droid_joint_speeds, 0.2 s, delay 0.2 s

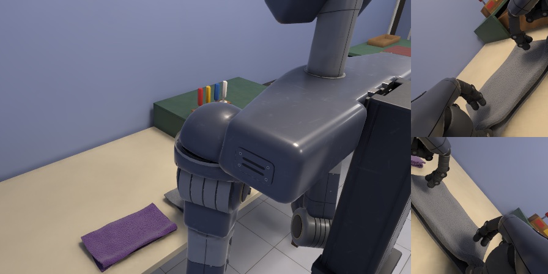R joints 62 -25 -20 111 46 -59 -80, 398 -246 821, 37 -1 -93, 88 30 35, 41, tips 15 19 125, 25 75 126, 6 76 125, -10 41 62, -22 40 56. L joints -67 -2 10 96 -46 -55 50, 400 -62 820, 37 0 -93, -88 31 -35, 40, tips 15 -18 125, 25 -73 127, 7 -74 126, -10 -41 62, -21 -39 57. Torso joints 613. Base. Camera -196 531 1538, 60 -64 -49, -71 -70 4

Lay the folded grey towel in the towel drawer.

[-0.02, -0.12, 0.15, 0.27, 0.02, -0.19, 0.01, 0.45, 0.001, 0.005, 0.001, 0.000, 0.000, 0.000, 0.000, 0.000, 0.000, 0.000, 0.000, 0.006, -0.001, -0.001, 0.005, -0.05, -0.06, -0.08, 0.25, 0.05, -0.20, -0.09, 0.44, 0.000, 0.000, 0.000, 0.000, 0.000, 0.000, 0.000, 0.000, 0.000, 0.000, 0.000, 0.000, 0.000, 0.000, 0.000, 0.000, 0.000, 0.000, 0.00]
